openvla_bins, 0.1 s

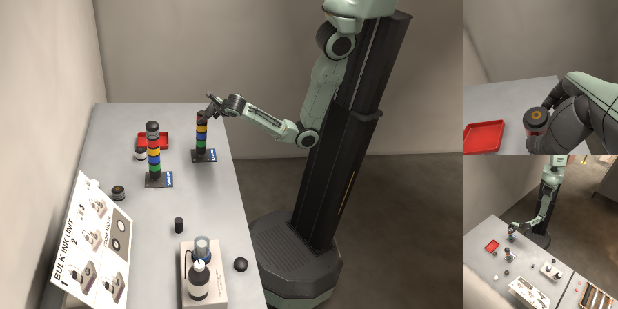R -127 -166 1637, -68 47 57, 24 -59 77, 27, tips 19 23 149, 20 85 150, 8 54 76, -13 51 68. Base. Camera 1106, 8 -79 -61

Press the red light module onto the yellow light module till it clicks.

128 131 130 128 128 128 27 128 128 128 128 128 128 128 128 128 128 128 128 128 128 128
